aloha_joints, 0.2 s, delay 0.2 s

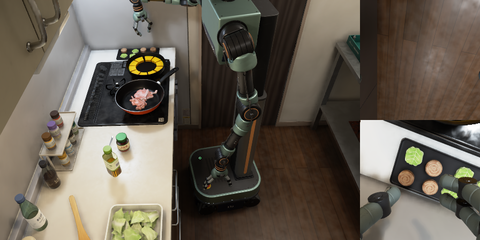R joints 10 63 81 62 -102 -21, 411 -589 1040, -10 2 -99, 97 22 -9, 42, tips 0 -30 146, 12 29 147, -12 29 147. L joints -17 6 43 -1 -20 1, 140 315 555, 10 9 -99, -99 4 -9, 126, tips 0 75 145, 12 -74 147, -12 -74 147. Torso joints 847. Base. Camera 434 1231 2063, -8 -69 -72, -99 16 -5
[-0.297, 0.098, 0.749, -0.009, -0.355, 0.010, 1.00, 0.000, 0.075, 0.145, 0.012, -0.074, 0.147, -0.012, -0.074, 0.147, 0.173, 1.095, 1.411, 1.082, -1.772, -0.366, 0.34, 0.000, -0.030, 0.146, 0.012, 0.029, 0.147, -0.012, 0.029, 0.147, 0.847, 0.000, 0.000, 0.000]

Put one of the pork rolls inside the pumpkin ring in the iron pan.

[-0.297, 0.099, 0.748, -0.008, -0.354, 0.009, 1.00, 0.000, 0.075, 0.145, 0.012, -0.074, 0.147, -0.012, -0.074, 0.147, 0.162, 0.938, 1.248, 0.922, -1.546, -0.450, 0.34, 0.000, -0.030, 0.146, 0.012, 0.029, 0.147, -0.012, 0.029, 0.147, 0.847, 0.000, 0.000, 0.000]
